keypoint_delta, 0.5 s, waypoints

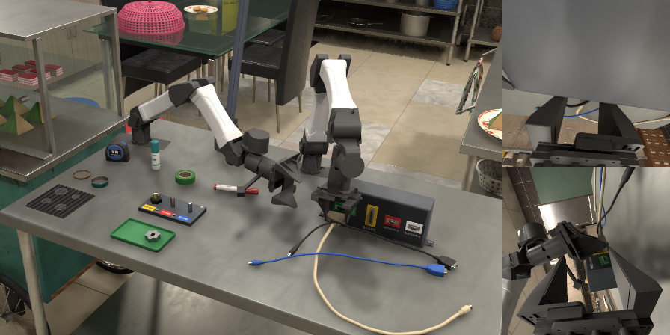R 142 780 1320, 76 7 -64, -8 100 2, 75. L 251 823 1280, -9 97 -22, 90 -1 -43, 52. Camera 887, 2 47 88, 100 -3 0

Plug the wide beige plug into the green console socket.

R512501506501498502502499500 L505500501490500503508500496
